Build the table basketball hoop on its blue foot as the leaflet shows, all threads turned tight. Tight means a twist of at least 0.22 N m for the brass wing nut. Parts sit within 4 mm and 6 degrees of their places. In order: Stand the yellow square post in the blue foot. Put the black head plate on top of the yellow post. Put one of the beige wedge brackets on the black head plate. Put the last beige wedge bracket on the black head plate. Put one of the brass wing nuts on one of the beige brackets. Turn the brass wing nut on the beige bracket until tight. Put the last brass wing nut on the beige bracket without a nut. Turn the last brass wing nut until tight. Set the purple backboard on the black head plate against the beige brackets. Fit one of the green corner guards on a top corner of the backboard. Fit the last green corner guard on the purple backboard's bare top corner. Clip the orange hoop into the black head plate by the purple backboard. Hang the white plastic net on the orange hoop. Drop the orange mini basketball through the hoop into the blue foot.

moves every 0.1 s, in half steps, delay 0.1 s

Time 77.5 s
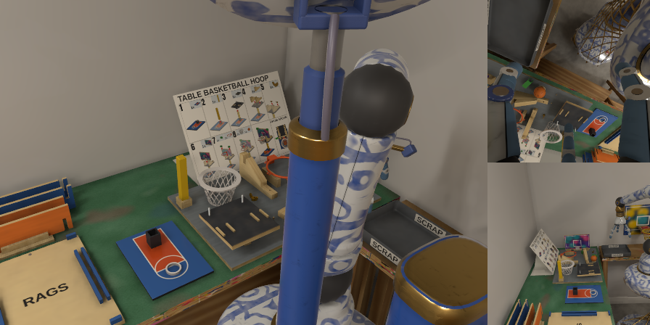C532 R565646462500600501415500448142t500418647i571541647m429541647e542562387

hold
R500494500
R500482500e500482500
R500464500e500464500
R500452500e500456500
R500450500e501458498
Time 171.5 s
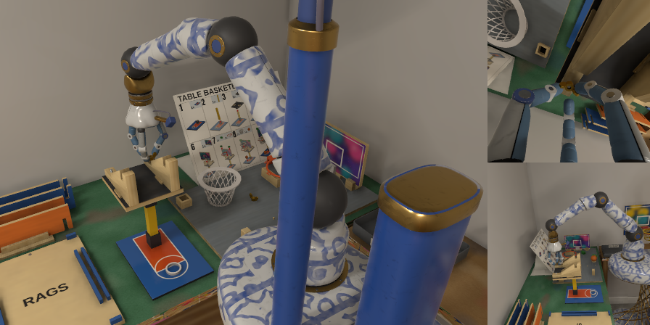C532 R436657515500600499405500469022t500481646i517510647m484509646e494567465

R507500504502608501500i499500499
R508498502502606501500t500499501
R508500502500606500500i498500499
R509500500500606500500
R510500498500608500500
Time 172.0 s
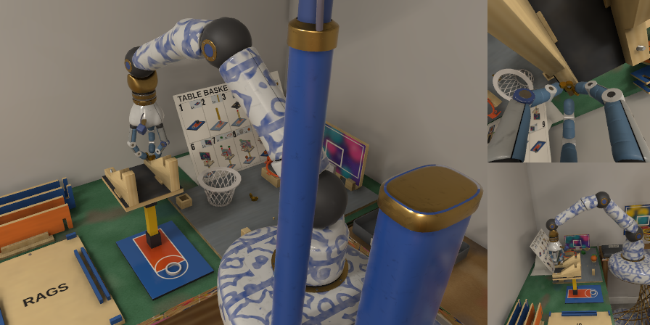C532 R438657515500600500422500563023t500481647i518510647m484509646e491566461

R508500497502608501500e483498476
R507500495503606499500i497500499
R505498494501606498500
R505498494500608500500i497499499
R504500493502608501500i496499499
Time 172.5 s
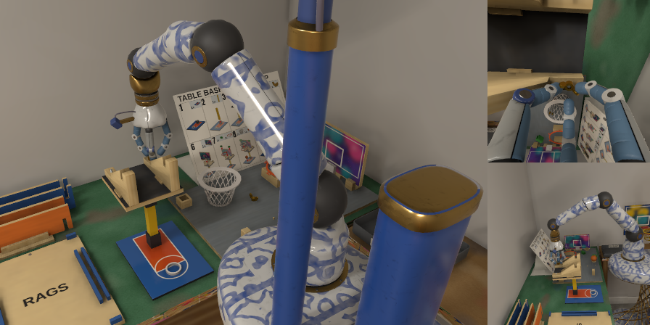C532 R440657514500600500511500599023t500480647i518510647m484509646e487566455

R502500492502604501500t500500499
R501498494500584500500
R500498496500558500500t500501499
R501490498500520500500
R502482501501488498500
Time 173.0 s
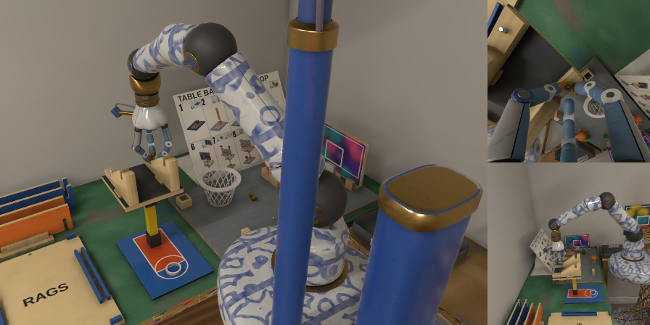C532 R440657513500600500567500574022t500480646i516509646m484509646e485566451

R501480503500458500500
R500482504500434500500
R498488508500408500500i501500500
R497496510498390499500
R496500509498384499500i502501500
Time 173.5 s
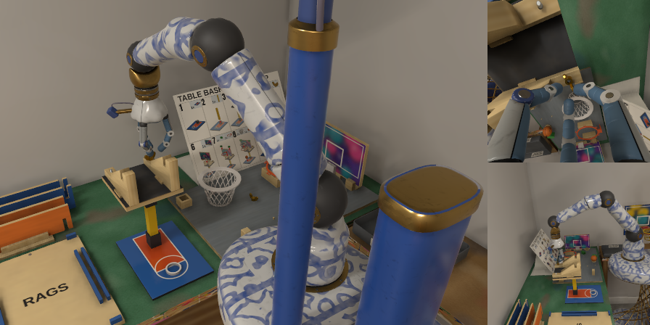C532 R440653514500600500505500600021t500481646i515509646m484509646e489565454

R494500508497382501500
R493500505497380501500
R492500503500380500500e507504517
R490500502500382500500
R489500499498382499500
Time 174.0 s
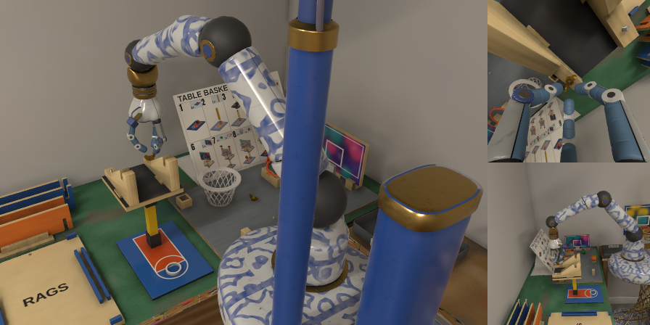C532 R438653515500600500413500549022t500481646i516510646m484509646e492566460

R492500498498382499500
R493498496499382502500
R493498492499380502500
R495500491498380499500
R495500491498380499500
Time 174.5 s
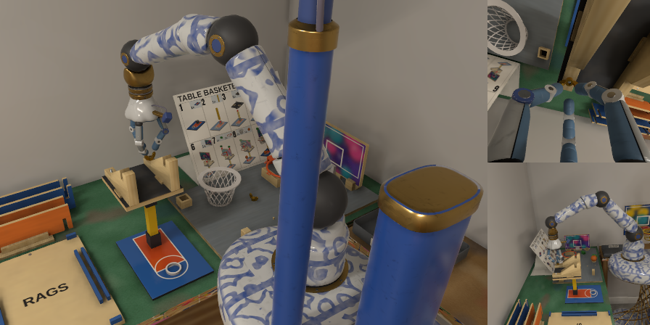C532 R436653514500600500417500444022t500481646i516510646m484509646e495566465

R497500492500388500500
R501500494500416500500
R500498496500448500500
R499500497500476500500
R501500498500492500500
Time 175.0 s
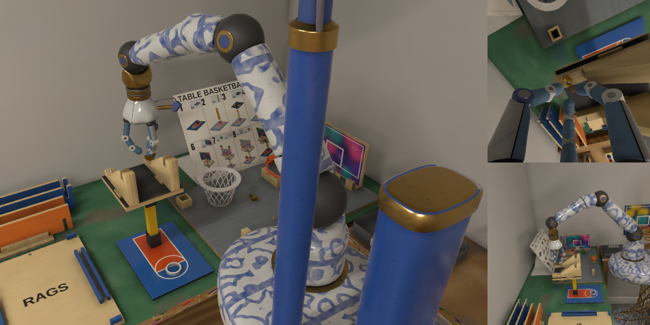C532 R435653513500600500470500405022t500481646i516510646m484509646e498566467

hold
hold
R501510503499506502500
R501518503499514502500
R500520504500532500500
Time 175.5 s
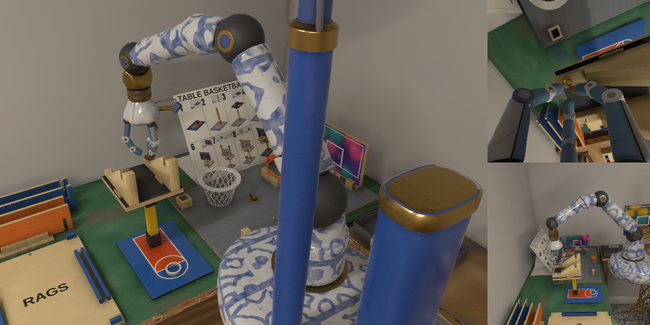C532 R436655513500600500466500406022t500481646i516510646m484509646e498566468

R498516504500552500500
R502510505500576500500
R504504506500594500500e481500484
R503500508500602500500
R504498506500606500500t500500501i500500501
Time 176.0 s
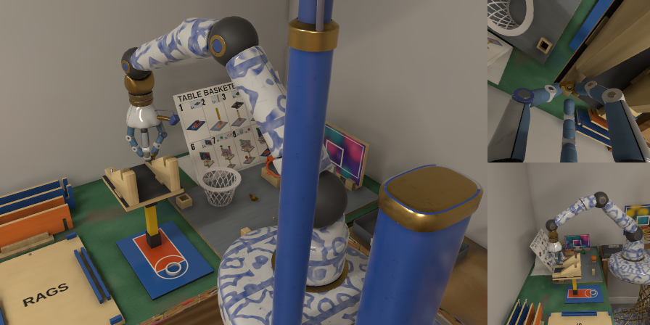C532 R436657514499600499412499453022t500481646i517510646m484509646e494567465

R506500505503606499500i499500501
R507500504503606499500
R508500502500606500500
R508500502500606500500i497499499
R509500500500606500500
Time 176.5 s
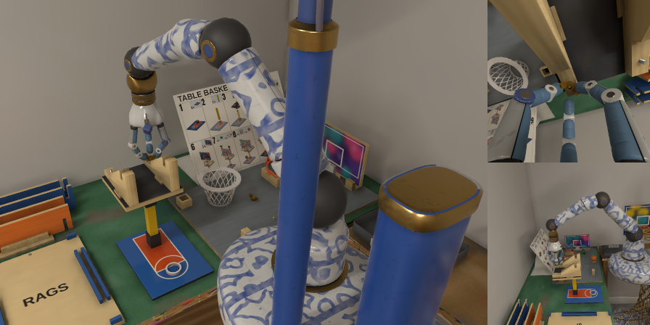C532 R438657515500600500412500547023t500481647i518510647m484509646e491567461

R510500498502606501500
R508500497503606499500
R507498495501606498500
R505498494500606500500t500499499i496500498
R505500494502606501500
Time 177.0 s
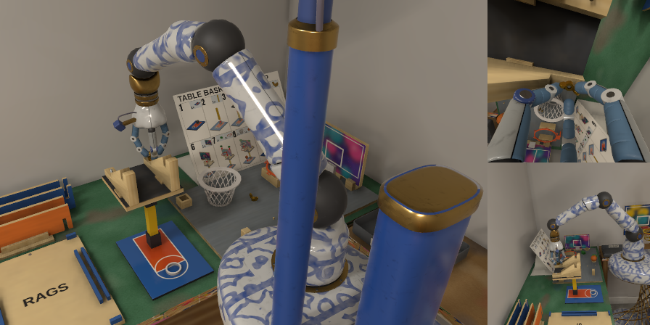C532 R440657514500600500491500600023t500481647i517509647m484509646e488566456

R504500493502606501500
R502498492500602500500e479504474
R501498494500582500500t500501500
R500498496501556498500t500501500m501499500
R501490498501522498500t500504499i495497498m505497498
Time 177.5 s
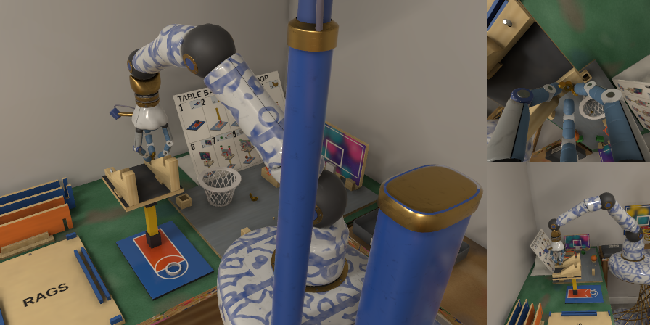C532 R440657513500600500566500575022t500480646i516509646m484509646e484567450

R502482501500490500500t500506497i492495496m509495496
R501480503500458500500t500505498i493496497m506496497
R499482506500432500500t500502499i496498498m503498499
R498490508500408500500t500496502i506504503m493504503
R498496508497390501500
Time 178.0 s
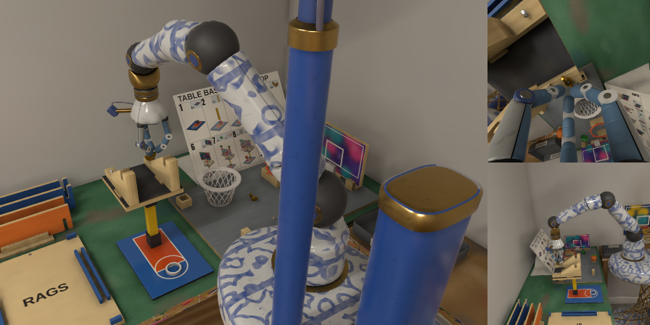C532 R440653514500600501527499596011t500484645i511506644m490506644e487565452

R496498509497382501500
R494500508500382500500i502501501
R493500505500382500500
R492500503498380499500
R492500503498382499500
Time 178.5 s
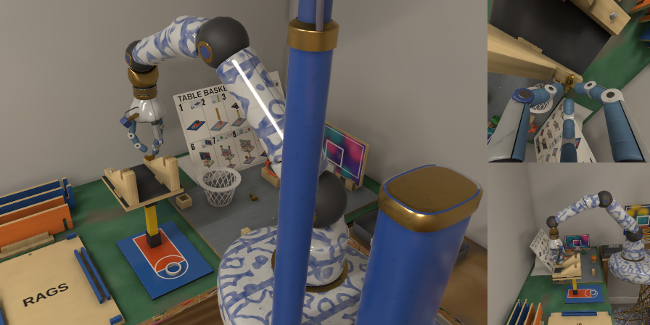C532 R438653515500600500426500567022t500481646i517510647m484509646e491565459

R491500500497380501500
R490500497497380501500
R491500496500382500500
R492500494500382500500e509500509
R495498491498380499500
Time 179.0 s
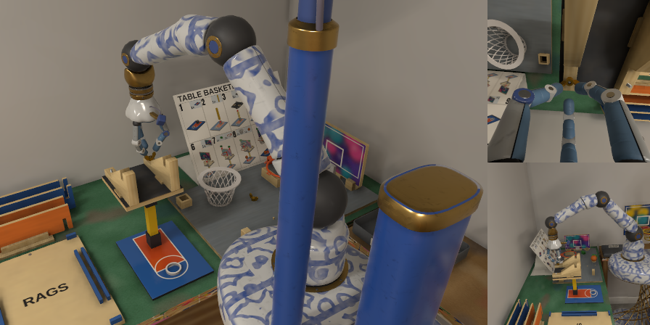C532 R436653515500600500407500464022t500481646i517510647m484509646e494566464

R497498492497380501500
R497500492499388502500
R499500493500416500500
R501500494500448500500
R501500498500476500500
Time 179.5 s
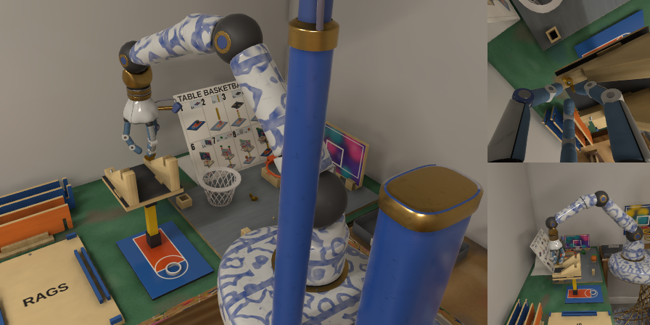C532 R435653513500600500467500406022t500481646i517510647m484509646e497566467

R500498500500492500500
hold
hold
R502510501500508500500
R502520501500518500500
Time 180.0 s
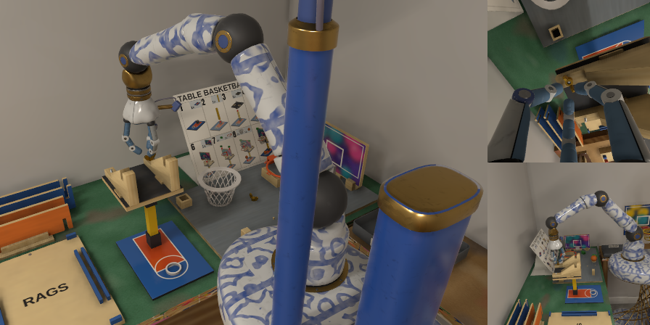C532 R436654513500600500469500405022t500481646i517510647m484509646e497566467

R499522502500534500500
R501516503500552500500
R502510505500576500500
R503504508503594499500
R503500508503602499500
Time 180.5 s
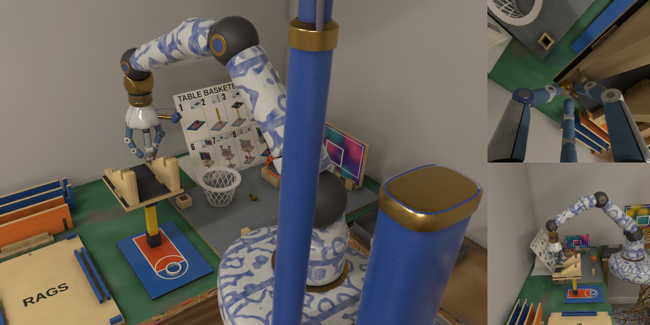C532 R436658514500600500422500437022t500481646i517509647m484509646e494567466

R505498507500606500500
R506500505500606500500
R509500504502606501500i498500499
R508500502502606501500t500500501
R508500502500606500500e484500479
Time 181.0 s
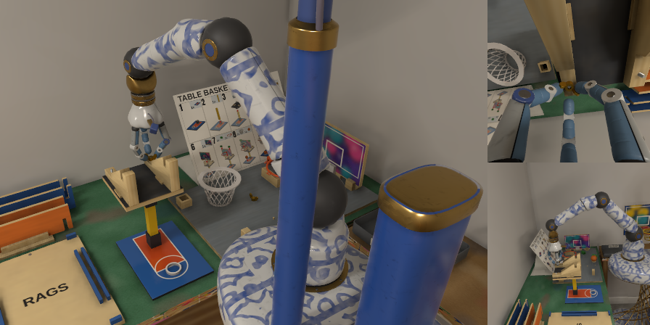C532 R437658515499600500405499530022t500481646i518509647m484509646e492567462

R509500500500606500500
R508498497501604498500i497500499
R509498495501604498500
R507500495502606501500
R507500495502606501500i496500499
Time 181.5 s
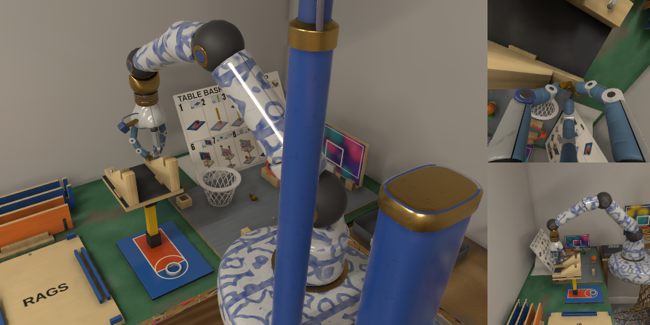C532 R440658515500600500473500596022t500481647i518510647m484509646e488566456

R505500494500606500500
R504500493500606500500t500499499
R502498492501600498500
R501498494501582498500
R500498496502558501500
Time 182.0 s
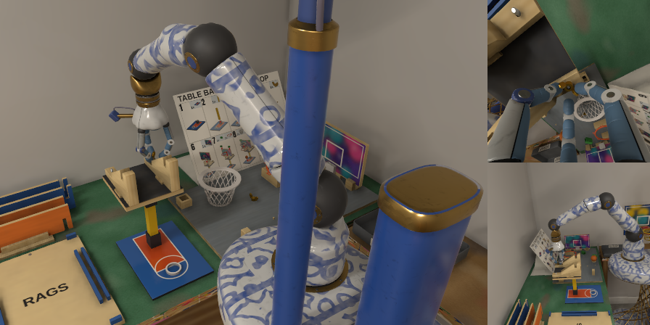C532 R440658513500600500559500581022t500480646i517509647m484509646e484567451

R501490498502522501500
R500482500500488500500
R500480504500458500500t500501500i496500499
R501482507500434500500
R499488506498408499500i500499500
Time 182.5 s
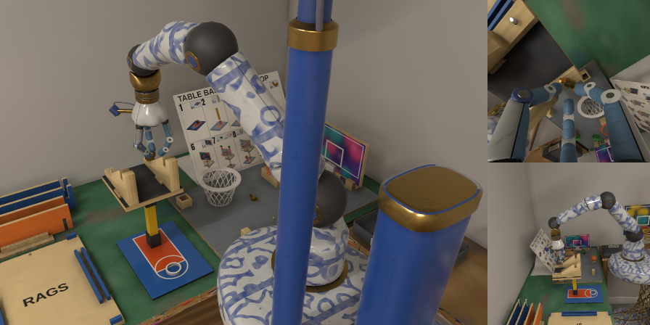C532 R440654513500600501544500590021t500481646i514510646m484509646e486565451

R496496507498390499500i502500500e511500519
R496500509498382499500e510502521
R494500508497382501500e512502521
R492500507499380502500
R491500505500380500500
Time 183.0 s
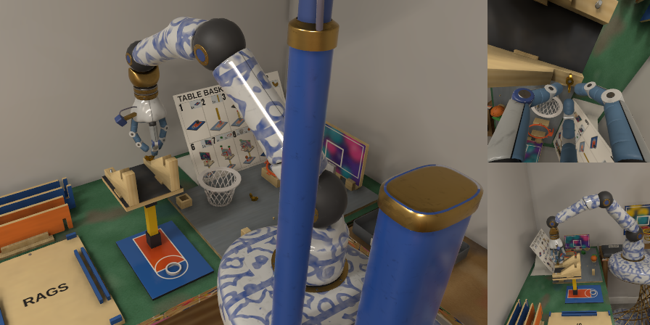C532 R439654515500600500442500582021t500481646i516510646m484509646e489565457

R491498500500382500500
R491500500498382499500
R492500498498380499500
R491500496498382499500
R493498492499382502500
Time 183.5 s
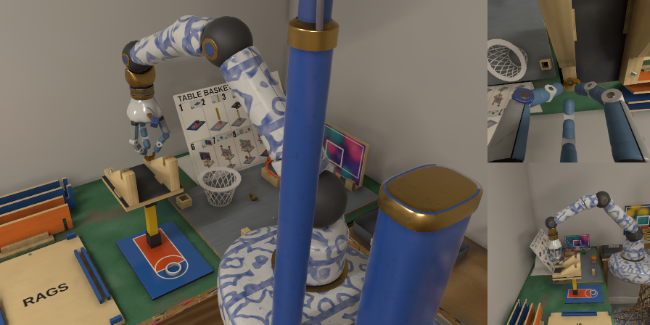C532 R437654515500600500401500485022t500481646i516510646m484509646e493566462

R495500493497380501500
R497500492498382499500
R497500492500386500500
R499498493500414500500
R500498496500448500500
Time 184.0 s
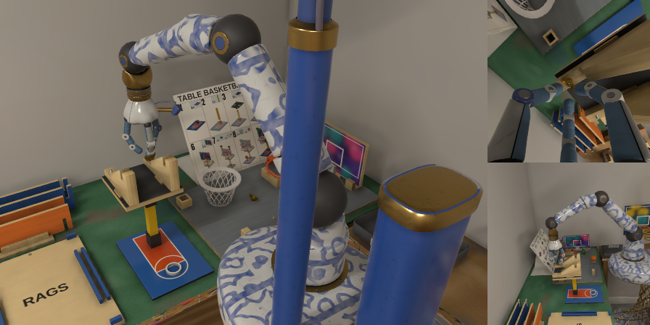C532 R436653513500600500460500408022t500481646i516510646m484509646e497566466

R501500498500476500500
hold
R501500498
hold
R500502500
R498508499499504502500
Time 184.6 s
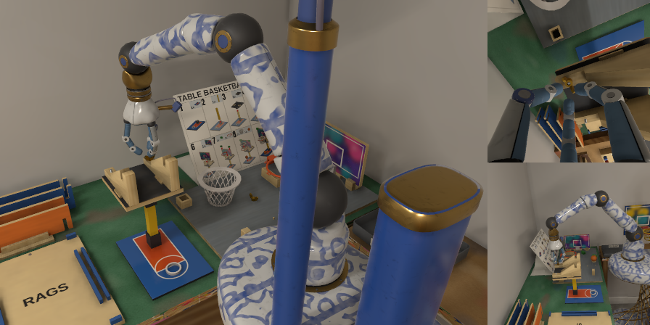C532 R436654513500600500470500405022t500481646i516510646m484509646e497566466

R498516499499510502500
R499520502500524500500
R501516503500536500500t500502500i499499500m501499500
R501510503500540500500t500504499i496497498m505497498
R503502504500540500500t500501500i500499500m501499500e489500490
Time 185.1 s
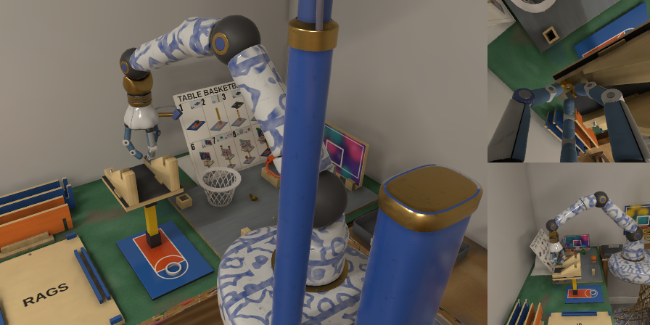C532 R435658513500600500448500414018t500483646i515509646m485508646e496567467

R503500504500540500500t500504498i495497498m506497497
R501500503500540500500t500506497i492495496m508495496
R501500503500540500500
R501500503500540500500t500506498i490495496
R501498503500540500500i490495495m503498498
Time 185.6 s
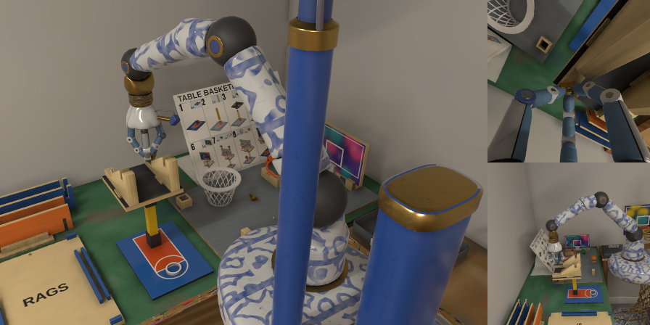C532 R436658514499600499420499440009t500486645i515508646m494503642e494567465

R501498503500540500500t500505498i489494495m503499499
R501500503501540498500t500505498m502499500
R503500504503542499500t500503498i491496496m499501501
R504500502502542501500t500502499i493497497m496502502
R502500501500540500500t500500501i494498498m495503502
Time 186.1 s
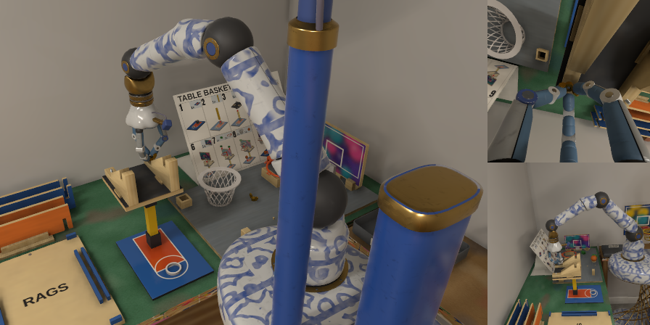C532 R436658514499600500404499473008t500488644i516506646m495503642e493567463

R502500501500540500500t500498502i495500499m495503503
R502500501500540500500
R503502499500540500500t500497501i493502499m497502502
R503502499500540500500i493502498
R503504499500530500500t500496501i493503498m498501500
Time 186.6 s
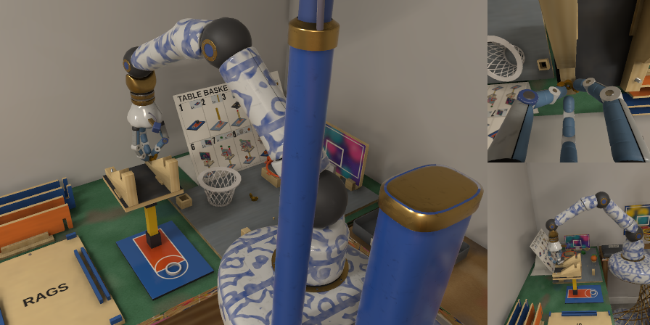C532 R437657515499600500400499510015t500488645i521505647m489506645e491567462

R501504498500520500500m498501501
R499502497500516500500i492504499
R499502497500514500500t500497502i489502498m501499500
R499502497500514500500t500499501i487501497m503498498
R502504496501514498500
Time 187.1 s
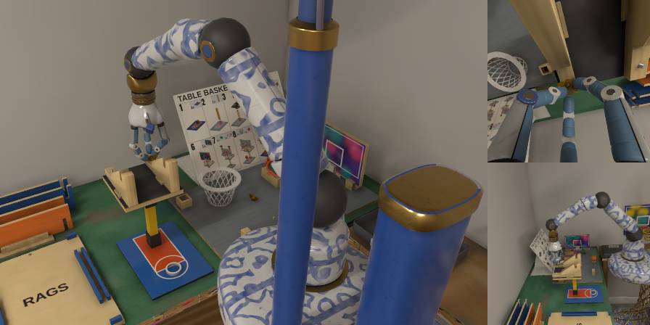C532 R437657515499600500403499525016t500489644i522504647m489506645e491567461

R500504496501514498500t500497501i488502497m501500499
R499502497500514500500i489503498m499501501
R499504497500514500500t500496502i490503498m498501501
R501504498502514501500t500496502m498501501
R500504496502514501500
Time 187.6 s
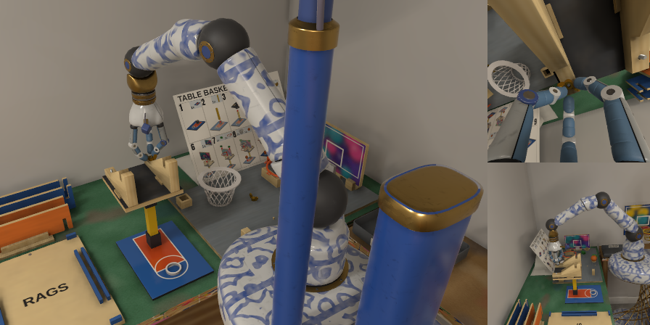C532 R438657516499600500407499536016t500489644i524504647m489506645e491566461

R500504496500514500500t500495502
R500504496500514500500i490504498
R500504496501516498500
R500504496501516498500i489504498
R500504496500514500500t500496502i487503498m501500500
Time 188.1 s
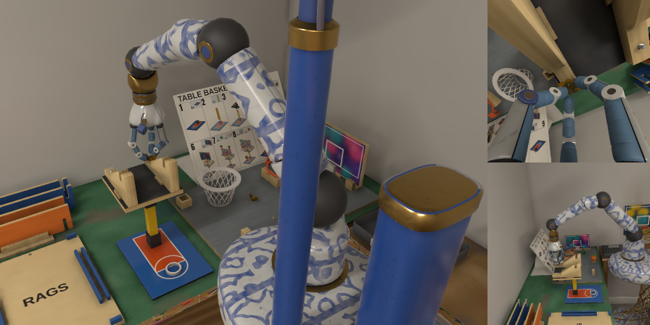C532 R438657516500600500412499548017t500490644i525503647m488507645e490566460

R500504496500514500500i486503497m501499499
R500504496500514500500m502499499
R500504496500514500500m501499500
R500504496501514498500
R500500500500496500500i486503497
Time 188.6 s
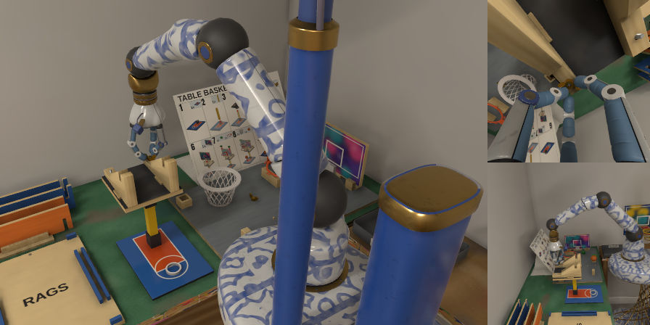C532 R438657515499600500419499558015t500491643i525503647m490506645e490566459

R498500499
hold
hold
hold
R498498499500488500500t500495502i489501498m499501500
R498496499500478500500t500493502i491503498m496502500
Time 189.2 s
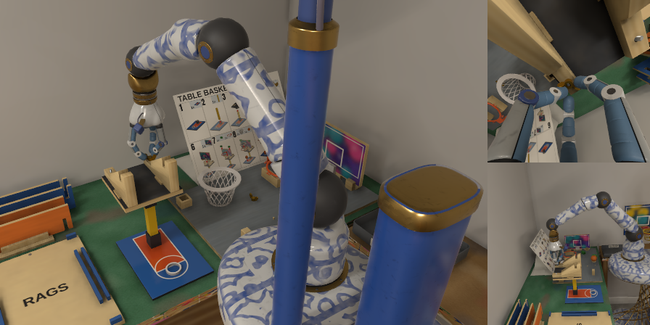C532 R438657515499600500415499553015t500490644i524503647m490506645e490566460

R498486499500482500500t500490502i495505499m493504501
R500474500500490500500t500493502i495504499m495503501
R500460500502502501500t500494502i494505499m497502501
R506454501502514501500i492504499
R537472511502538501500t500499501i496503500
